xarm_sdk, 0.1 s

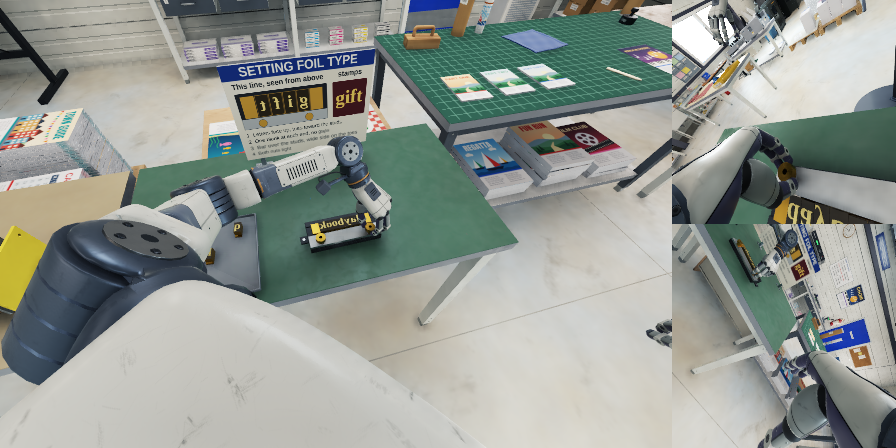R 469 -340 208, 41 -12 -91, 48 87 10, 96, tips 15 -12 123, 21 106 124, 4 106 125, -13 107 122, -28 104 102. L 511 230 47, 0 -1 -100, 3 100 -1, 18, tips 17 -31 125, 24 -64 126, 6 -64 126, -10 -41 57, -21 -41 52. Base. Head 37 54. Camera 109 43 650, 47 36 -81, 60 -80 0
right.set_servo_cartesian([469.5, -340.4, 208.3, 173.6, 24.2, 148.7])
right.set_gripper_position(850)
right.move_thumb(15.0, -12.1, 123.1)
right.move_index(21.1, 105.7, 124.2)
right.move_middle(4.0, 106.3, 125.3)
right.move_ring(-12.5, 106.7, 121.6)
right.move_little(-28.1, 104.4, 102.2)
left.set_servo_cartesian([510.5, 230.3, 47.1, -179.7, 0.2, 178.5])
left.set_gripper_position(160)
left.move_thumb(17.1, -31.1, 124.5)
left.move_index(23.7, -64.0, 125.6)
left.move_middle(5.9, -64.4, 125.9)
left.move_ring(-10.2, -41.2, 56.9)
left.move_little(-21.5, -40.8, 51.5)
base.move(0.0, 0.0, 0.0)
head.move(37.0, 53.8)

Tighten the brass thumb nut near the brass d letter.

right.set_servo_cartesian([469.0, -339.9, 208.7, 173.6, 24.2, 148.7])
right.move_thumb(14.9, -12.0, 123.1)
right.move_index(21.1, 105.6, 124.2)
left.set_servo_cartesian([510.0, 232.4, 47.2, -179.9, 0.0, 170.9])
left.set_gripper_position(22)
left.move_thumb(17.0, -61.3, 112.0)
left.move_index(21.6, -47.6, 119.7)
left.move_middle(5.7, -46.8, 118.4)
left.move_ring(-10.1, -42.7, 56.1)
left.move_little(-21.0, -40.7, 51.4)
base.move(-0.1, 0.0, 0.0)
head.move(37.1, 53.6)
